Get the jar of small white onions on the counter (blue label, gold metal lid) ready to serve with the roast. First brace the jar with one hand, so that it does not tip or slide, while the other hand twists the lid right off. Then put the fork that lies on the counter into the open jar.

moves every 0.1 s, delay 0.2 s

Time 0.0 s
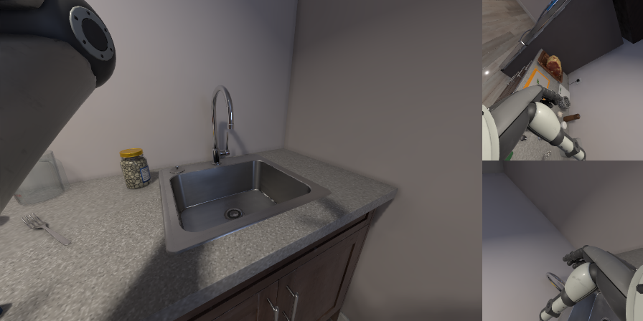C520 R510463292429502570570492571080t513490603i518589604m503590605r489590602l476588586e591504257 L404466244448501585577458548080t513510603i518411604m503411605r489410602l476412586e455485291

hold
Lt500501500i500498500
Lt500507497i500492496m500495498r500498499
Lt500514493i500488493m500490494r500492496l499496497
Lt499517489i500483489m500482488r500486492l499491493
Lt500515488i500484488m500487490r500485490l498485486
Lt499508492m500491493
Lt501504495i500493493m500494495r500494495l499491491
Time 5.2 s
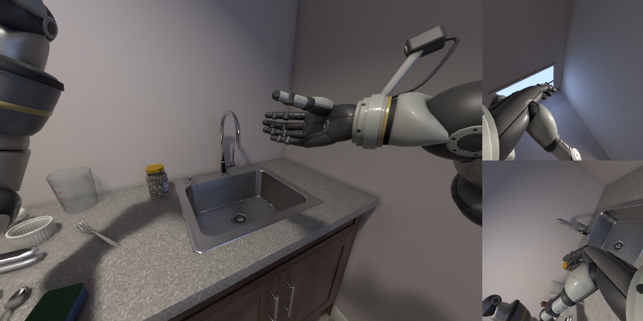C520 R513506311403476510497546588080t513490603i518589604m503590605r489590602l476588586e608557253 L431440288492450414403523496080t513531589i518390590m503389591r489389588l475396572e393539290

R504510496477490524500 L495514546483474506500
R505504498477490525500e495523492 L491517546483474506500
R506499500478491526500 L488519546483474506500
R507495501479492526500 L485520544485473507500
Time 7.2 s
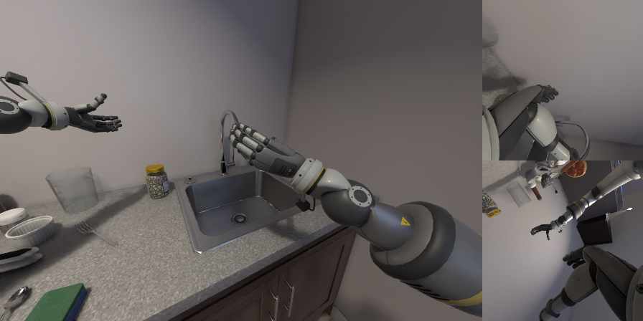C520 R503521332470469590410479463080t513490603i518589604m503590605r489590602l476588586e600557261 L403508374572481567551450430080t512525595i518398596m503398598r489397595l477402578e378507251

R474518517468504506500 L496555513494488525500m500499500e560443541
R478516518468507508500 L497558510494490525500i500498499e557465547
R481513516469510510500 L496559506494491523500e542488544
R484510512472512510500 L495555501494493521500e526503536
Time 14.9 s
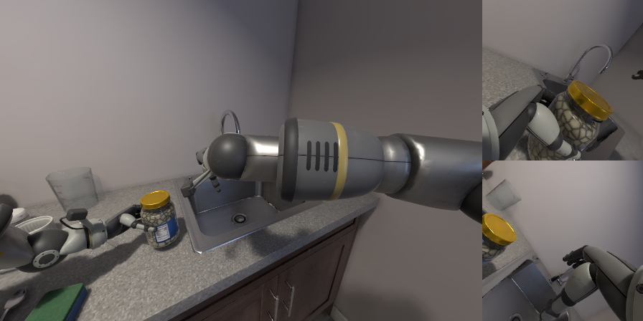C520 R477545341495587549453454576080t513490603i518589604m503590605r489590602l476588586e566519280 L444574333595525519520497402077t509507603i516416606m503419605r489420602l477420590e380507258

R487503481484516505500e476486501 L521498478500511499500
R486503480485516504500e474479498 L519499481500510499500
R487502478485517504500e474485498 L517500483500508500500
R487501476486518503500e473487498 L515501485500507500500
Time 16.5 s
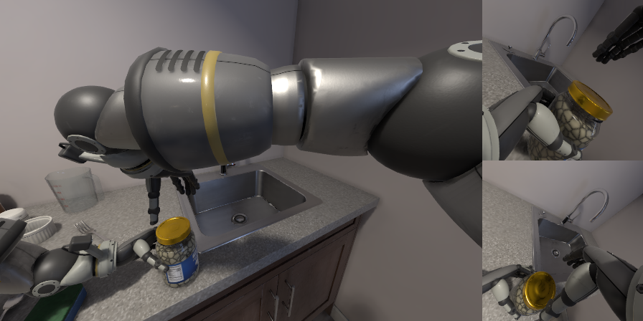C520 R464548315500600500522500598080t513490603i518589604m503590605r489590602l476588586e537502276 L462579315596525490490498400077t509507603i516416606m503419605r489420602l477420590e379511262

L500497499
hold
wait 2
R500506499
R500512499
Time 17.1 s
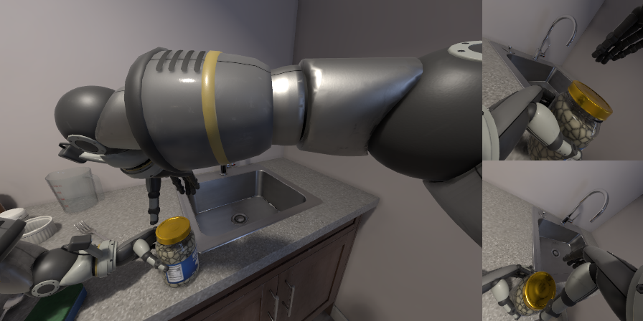C520 R464548315500600500522500598080t513490603i518589604m503590605r489590602l476588586e537502276 L462578315596525490490498400077t509507603i516416606m503419605r489420602l477420590e379511261

R499515499
R499517499
R499519498
R499520498
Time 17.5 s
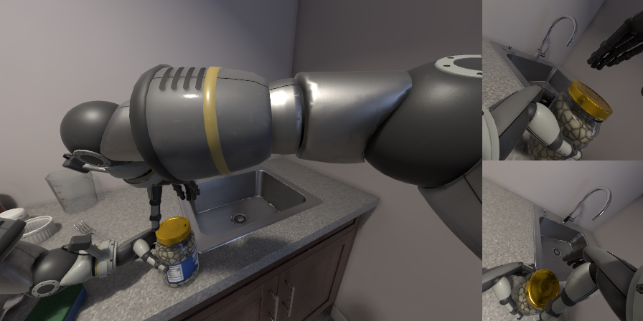C520 R463555315500600500521500598080t513490603i518589604m503590605r489590602l476588586e537505277 L462578315596525490490498400077t509507603i516416606m503419605r489420602l477420590e379511261

R499518499
R500515500t500502501i500498501m500498500r500498500l500499501
R500511500t500505501i500495501m500495500r500495500l500497502e500510504
R500508499t500504501
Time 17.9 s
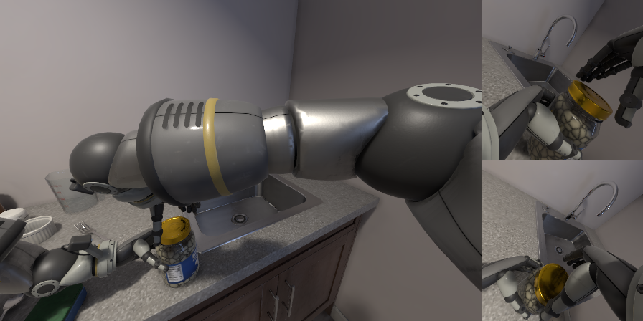C520 R463563315500600500522500598080t513490603i518589604m503589605r489590602l476588586e537509279 L462578315596525490490498400077t509507603i516417606m503419605r489420602l477420590e379511261

Rt500504500i500495500m500495500r500495500l500497502
Rt500506500i500495500m500495500r500495500l500497502
Ri500495500m500495500r500495500l500496502
Rt500506500i500495500m500495500r500495500l500496502
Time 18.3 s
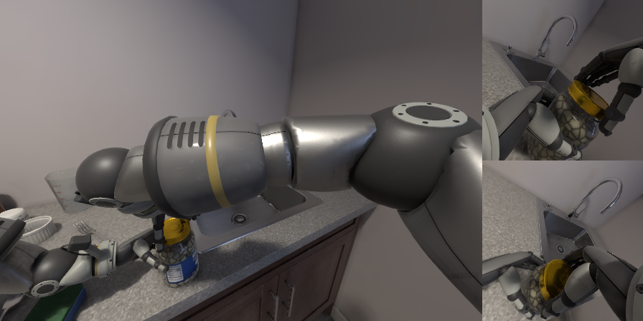C520 R463565314500600500521500598074t513496604i518582605m503583605r490583602l476584588e537511280 L462578315596525490490498400077t509507603i516417606m503419605r489420602l477420590e379511261

Rt500500501i500495500m500495500r500495500l500496502
Ri500495500m500495500r500495500l500496502
Ri500501500m500495500r500495500l501496502
Rt500501500i500499500m500501500r500495500l501495501
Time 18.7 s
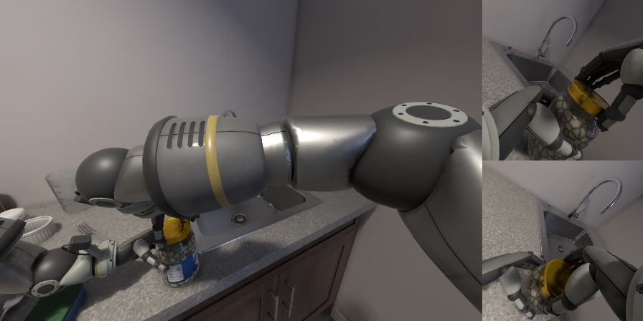C520 R463565314500600500522500598068t513497604i518578605m503578605r490578602l476579590e537511280 L462578315596525490490498400077t509507603i516417606m503419605r489420602l477420590e379511261

R500500499t500517502i500492501m500497500
Rt501534499i500482499m500493499l500498500
Rt502544494i499476498m500488498
Rm500487499 L500498499
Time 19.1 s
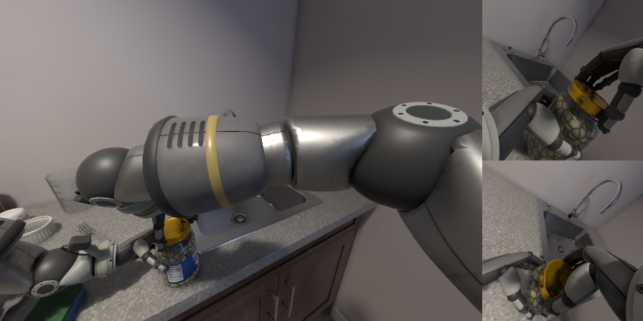C520 R463565314500600500522500598064t512500605i518577605m503577605r490572602l478571593e537511280 L462578315596525490491498400077t509507603i516416606m503419605r489420602l477420590e379511261

R500500500500498500500i499475498r500494500
R500500500500496500500m501486499 L500499499
R501499500500494500500
R501499500500492500500r500495499
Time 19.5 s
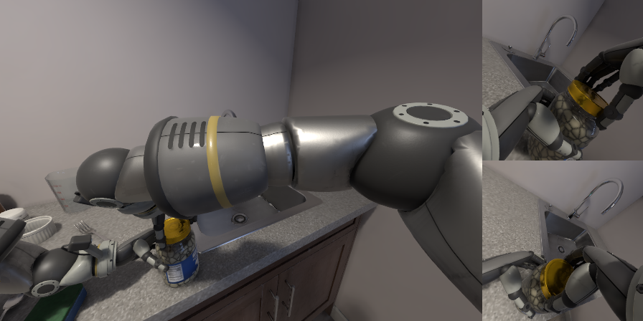C520 R463565314500600500519500598063t513501605i517577605m503577605r489571602l478570593e538511280 L462579315596525490491498400077t509507603i516416606m503419605r489420602l477420590e379511261

R500499500501490500500
R500499499501489500500t497540494i500474498r500499500
R500499499500487500500t495540494m502488498r501502500
R500499499500486500500t492540494r501503500 Lt504463499
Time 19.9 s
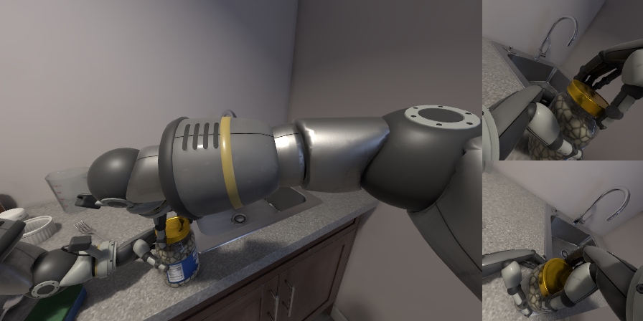C520 R463565314500600500506500600063t519501605i516577605m502576605r489569602l478571593e541512280 L462579315596525491491498400077t510507603i516416606m503419605r489420602l477420590e379511261

R499499499500484500500t489539494r501500500l499502499
R499499499500482500500t486539494r500497500l499502499e514501500
R499499499501479500500t483539493r500495500l499502499
R500499499501475501500t481539493r500498500
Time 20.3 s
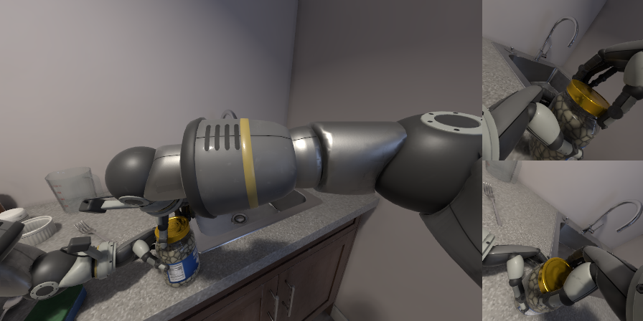C520 R463565315501600500481500598062t523502605i514578605m502576605r490570602l478570593e546513281 L462579315597525493493498400077t511507604i515416606m503419605r489420602l477420590e379512261

R500500499500470501500t480539492i504472497m503488498r500501500 Lt502463499
R500500499500466500500t481540492
R501499500500463500500t490540493i503474498r500494500e521515502
R502499501500460500500t501539495i500477498r500493500
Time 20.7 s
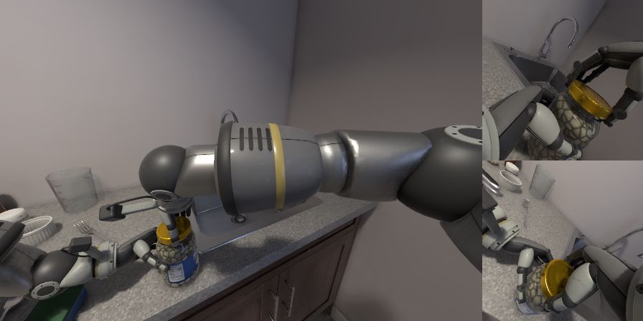C520 R463565314500600500440500580063t502501604i519576605m505578605r490574602l477570593e554518282 L462579315596525491491498400077t510507603i516416606m502418605r489420602l477420590e379512261

R503499501500459500500t506538495
R502499501500458500500t509539496e504520503
R501499501500458499500e495512502
R501499501500458499500t507539495i497477498m498486498r501494499e487508503
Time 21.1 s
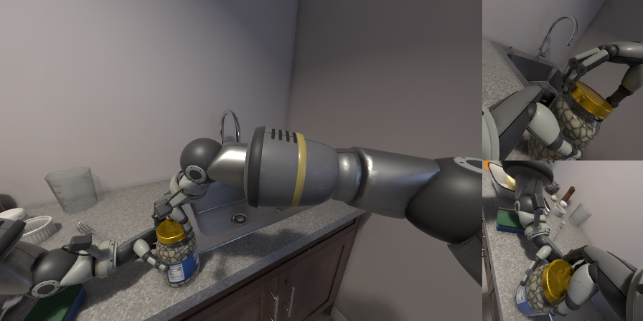C520 R463565314500600500404500529063t506501604i520576605m505577605r489572602l477570593e560526283 L462578315596525490491497400077t509507603i516416606m502418605r489420602l477420590e379511261

R501499500500457500500e480506503
R501499500499457500500t505540495m499486499e473504503
R501498500499461500500i498476498r500497500e469501503
R500499500500466500500
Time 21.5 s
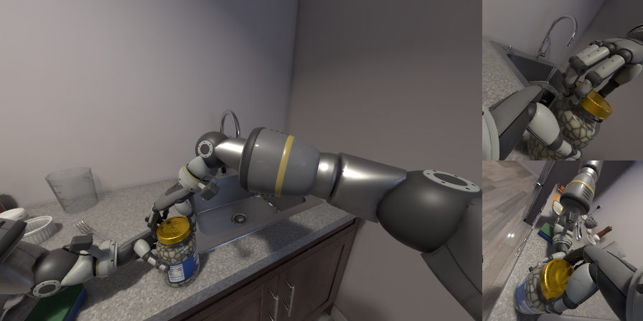C520 R463565314500600500404500473063t511501605i519576605m504577605r489570602l477570593e551530284 L462579315596525490491498400077t509507603i516416606m502418605r489419602l477420590e379512261

R501499500500472500500
R501498499500479499500
R500498499500486499500
hold
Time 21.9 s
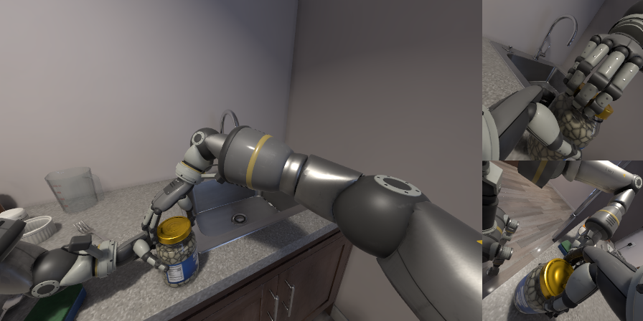C520 R463565314499600500424499435063t512501605i519577605m504577605r489570602l477571593e539531284 L462579315596525490491498400077t509507603i516416606m503418605r489419602l477420590e379511261

Lt503464499i501519502
hold
hold
Rt500520500i499487500m500493499r501499500
Rt499500500i500499500m500499500r500500501l500499500
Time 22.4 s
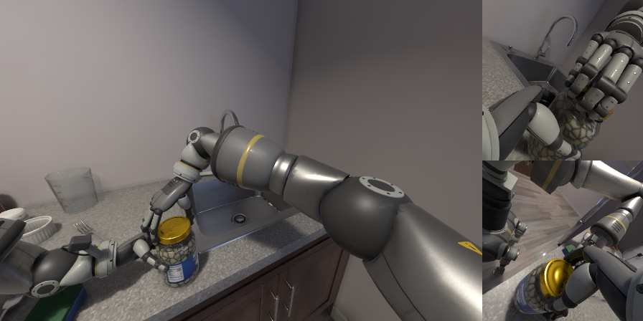C520 R463565314500600499427499431063t512501605i519577605m504577605r489570602l477571593e537531284 L462579315596525490491498400077t509507603i517416606m503418605r489419602l477420590e379511261

Rt500499500i500501500m500501500r500501500l500501500
hold
Rt500500501i500500501m500501500r500501499l500504499
Rt500499500i500500501r500502500l500503499
Rt500496500i500504500m500505500r500505500l500505498
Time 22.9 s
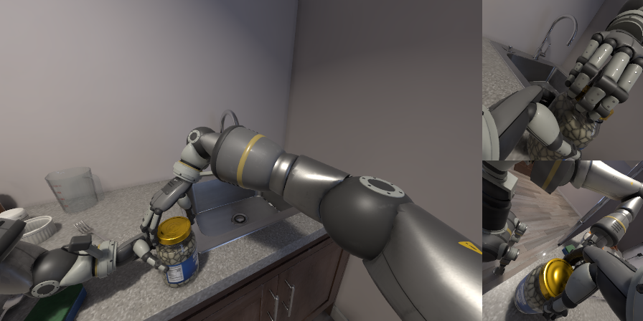C520 R463565314500600499427500431069t512498605i519580605m504580605r489572602l477572593e537531284 L462579315596525490490497400077t508507603i517416606m503418605r489419602l477420590e379511261

Rt500492498i499507499m500509500r500510500l499510496
Rt500494499i498507499m500508500r501512500l500510496 Lt505464500
Ri499504499m500503499r501511500l500508497
Ri499500500r501506500l500506497
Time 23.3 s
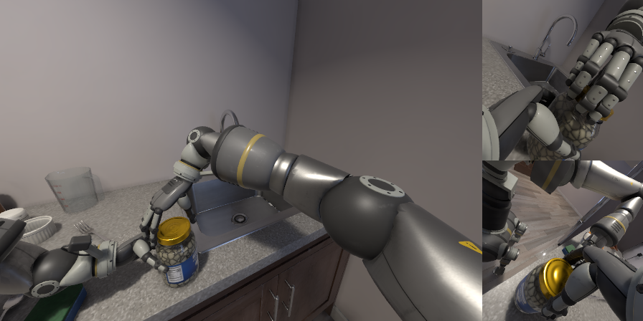C520 R463564314500600500427500431080t512492604i518587605m504587606r489581602l477578591e537531284 L462579315596525490490497400077t507507603i517416606m503418605r489419602l477420590e379511262

Rm500499500l499506497 Lt507464500
R500500499501506500500
R500500499501517500500e520495500
R501500499500526500500l499504498
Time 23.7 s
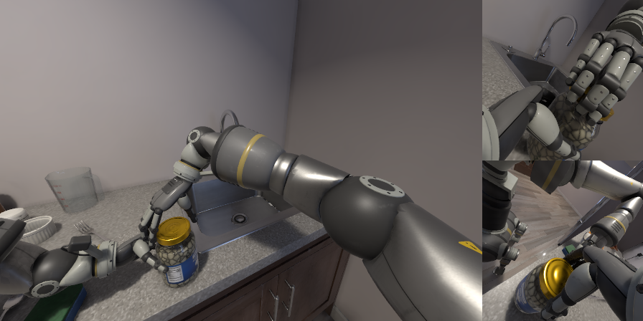C520 R463565314500600500425500434080t512492604i517587605m504587605r490587602l478582589e539531284 L462579315596525490490498400077t508507603i517416606m503418605r489419602l477420590e380511261

R501499499500533500500
R500499499500537500500e534483496
R500499499500540501500
R500499498500541501500
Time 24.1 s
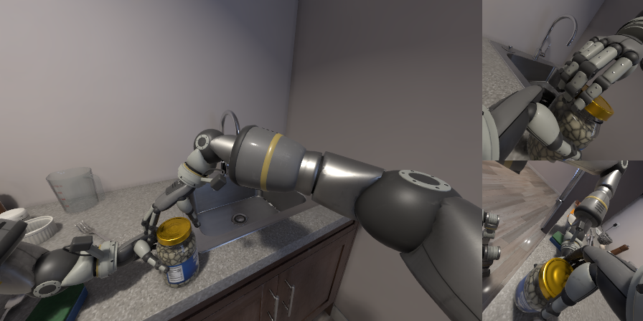C520 R463565314501600500401501484080t512492604i517587605m504587605r490587602l477585587e552526284 L462579315596525490490498400077t508507603i517416606m503419605r489419602l477420590e379512261

R499499498500541500500e510456487 Lt507463500i499519503
R499499499500541500500
R500499500500539501500e493462486
R500499499500537501500e491482493
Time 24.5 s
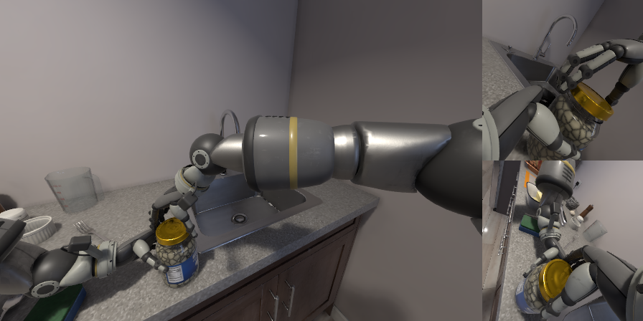C520 R463564314501600500408501538080t512492604i517587605m504587605r490587602l477585587e557508278 L462579315596525490490498400077t508507603i516417606m503418605r489419602l477420590e379511261

R499500499500538500500e489496499
R498500500500540500500e486507505
R498499500500541501500e484517509
R499499500500541501500e480525511
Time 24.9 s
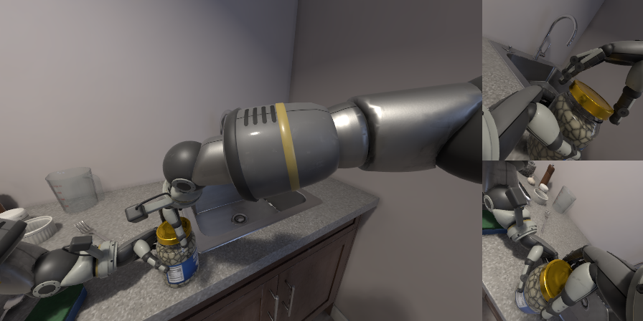C520 R463565314501600500451500587080t512492604i517587605m504587605r490587602l477585587e552505277 L462579315596525490490498400077t508507603i516417606m503418605r489419602l477420590e379511262

R499499501500540500500e475523509
R499500500500537500500t500504501i500496501m500498500r500498500l500498501 Lt508463500
R499500500500532500500t500507501i500493501m500495500r500496500l500496502
R500500500500526499500r500496500l500496502
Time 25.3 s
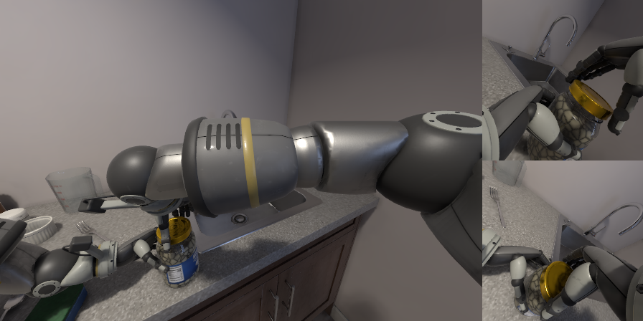C520 R462565315500600500507500600080t512493604i517585605m504586605r490586602l477584588e542513281 L462579315596525490490498400077t509507603i516417606m503419605r489420602l477420590e379512261

R500500499500514499500t501500500i500496500m500495500r500496500l500495502
R500500499501504500500t500497500i500497500m500495500r500496500l500496502
Ri500497500m500495500r500496500l500495502
Ri500497500m500495500r500495500l500495501
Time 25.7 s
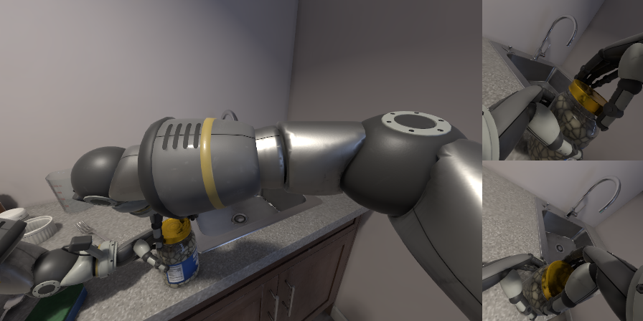C520 R462565315500600500525500597072t513495605i517579606m504580605r490581602l477577591e536513280 L462579315596525490490498400077t510507603i515417606m502419605r489420602l477420590e379512262

Ri500497500m500495500r500495500
R500499500500499500500t500508502m500498500r500495500l500501500
R500499500499494500500t501525503i500490501m500495500
R500499499500487500500t501541500i500482500m500491499
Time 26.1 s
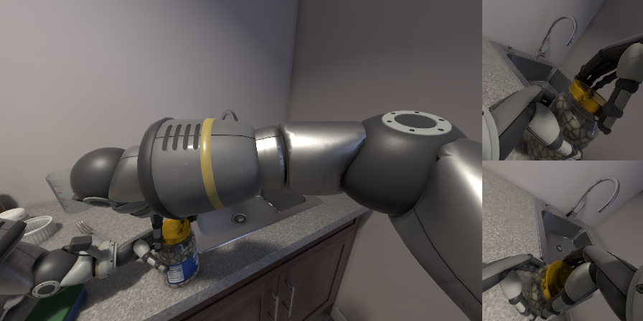C520 R462565315500600500523500597070t513495605i517577606m504577605r490575602l477574592e536513280 L462579315596525490490498400077t509507603i516417606m502419605r489420602l477420590e379512262

R500500499500480500500t501543497i500479499m500488498 Lt505463499i501518502
R500500499500474500500t500539497i500477499m500486498r500494500
R501500499500466500500i499476498m501485498r500493500l500499500e529505502
R501500499500460500500t498535496
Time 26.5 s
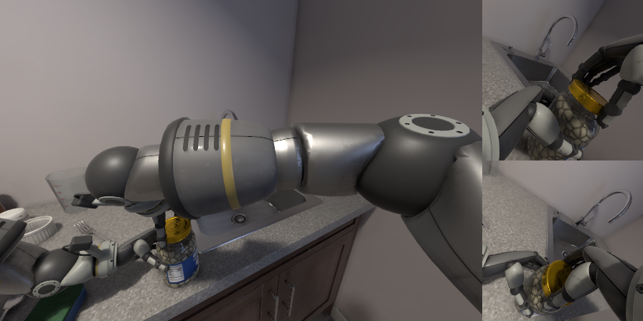C520 R462565314500600500496500600062t515503606i518577606m503578605r489575602l477576591e543514281 L462579315596525490491497400077t510507603i515416606m502419605r488420602l477420590e379512262

R501500498500458500500r501493500 Lt503464500
R501500499500458500500
R501500499500458500500e522519502
R502500499499458501500t496537497i500478499
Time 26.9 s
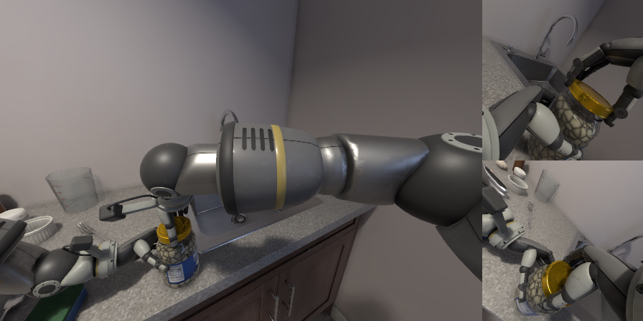C520 R462565314501600500433500574063t515501606i517576606m503577605r489573603l477575591e555520282 L462579315596525490491497400077t509507603i515416606m502419605r489420602l477420590e379512262

R502500499499458500500e508515502
R502500500500458500500e500511502
R501500500500458500500e492511503
R502500500499457500500t495537497e484508503 L499498499
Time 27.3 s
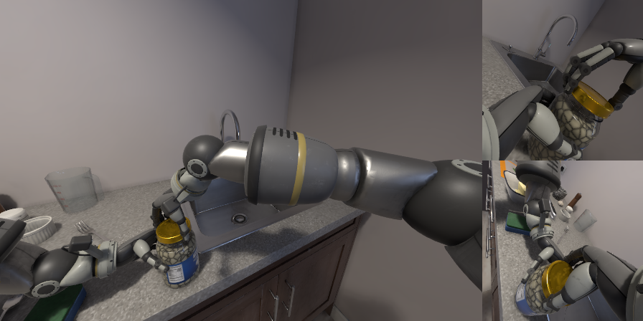C520 R463564313500600500402500519063t514501606i518576606m504577605r490573603l477575591e559527283 L462579315596525490491497400077t509507603i515416606m502419605r488420602l477420590e379511262

R502500500499457500500e477503503
R502500500500459500500e471504503
R501500501500464500500e469501502
R501499501500469499500e470497500
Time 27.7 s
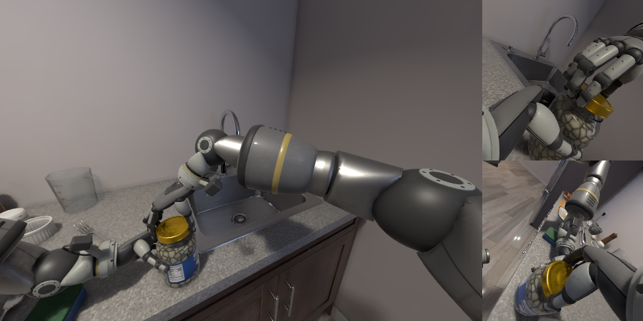C520 R463564314499600500409499458063t513501606i518576606m504578605r490574603l477575591e550529284 L462579315596525490491497400077t509507603i515416606m502419605r488420602l477420590e379512262

R501497500501476499500
R501496500500483500500
R500497500500491500500 Lt503464500i502519503
hold
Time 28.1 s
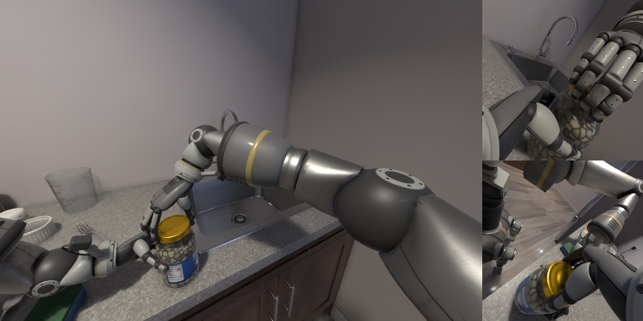C520 R464563313500600500426500433063t511501606i519576606m504578605r490574603l477575591e540529284 L462579315596525490491497400077t509507603i516416606m502419605r489420602l477420590e379511262

hold
hold
R500498500t499528499i498484499m501490499r501495499
R500497500t498522501i498487500m501492500
R500495500t498517501i498489500r501496500
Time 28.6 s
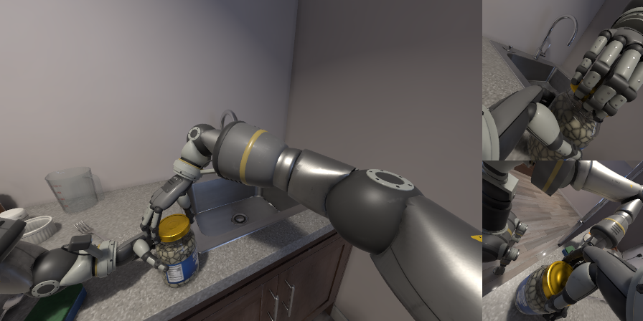C520 R464563314500600500427500431063t511501606i518576606m504578605r490574602l477575591e539529284 L462579315596525490491497400077t509507603i516416606m502419605r489420602l477420590e379511262

R500492500t498514501i498490500
R499489500500503500500t499512501i498491500
R499486499500507500500t500511501m500493499r500497500
R501483499500512500500t500511501i499492500e512486498
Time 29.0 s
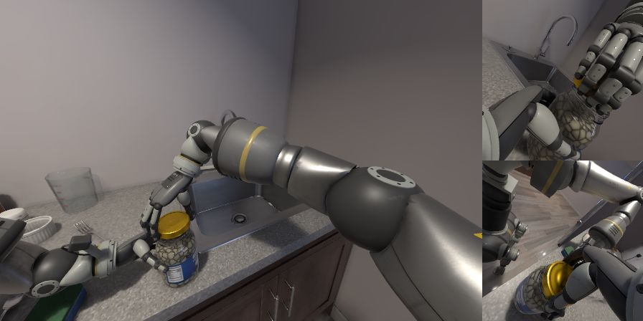C520 R463559314500600500425500434065t510499605i517576606m504577606r490574602l477575591e539527284 L462579315596525490490498400077t507507603i517417606m503418605r489419602l477420590e379511262

R503482500500516500500t501510501i499493500m500495499
R503483501500519500500i499494501m500496500 Lt506463500i500518502r500507501
R502485501500519500500
R503487501500517500500t500510502 Lt508463500i499518502
